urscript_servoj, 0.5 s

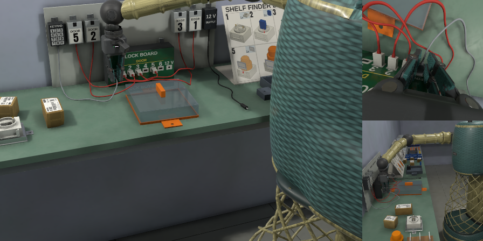R joints 93 8 73 62 101 76 -109, 903 92 61, 0 1 -100, 32 95 1, 17. Torso joints 634. Camera -577 1006 780, 68 -56 -46, -63 -77 1
servoj([1.6243, 0.1424, 1.2678, 1.0908, 1.7658, 1.3275, -1.9008])
rq_move(217)
set_torso([0.634])

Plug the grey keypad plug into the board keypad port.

servoj([1.6274, 0.1397, 1.2648, 1.0868, 1.7631, 1.3321, -1.9013])
rq_move(183)
